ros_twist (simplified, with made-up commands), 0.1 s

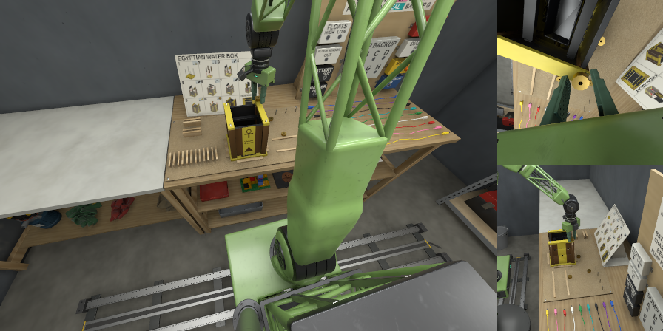R 623 -22 192, 0 0 -100, 82 57 0, 35. Camera 11 176 599, 57 -15 -81, -25 -97 0

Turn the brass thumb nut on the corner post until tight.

twist: {linear: {x: 0.000, y: 0.000, z: 0.000}, angular: {x: 0.00, y: 0.00, z: 1.12}}
gripper: {position: 0.035}
